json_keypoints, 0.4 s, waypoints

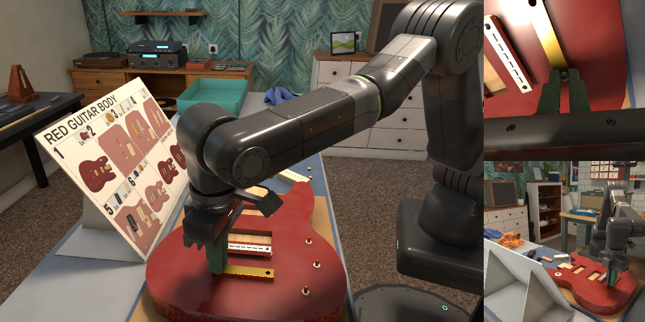R 491 486 83, 0 0 -100, -1 100 0, 9. Camera 307 824 471, 34 -82 -47, -92 -39 0
{"arm": {"points": [491.0, 486.4, 202.6, 490.7, 471.3, 82.6, 490.6, 500.6, 82.5]}}

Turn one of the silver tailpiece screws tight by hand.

{"arm": {"points": [490.7, 486.1, 202.4, 482.3, 479.7, 82.5, 498.7, 491.5, 82.4]}}
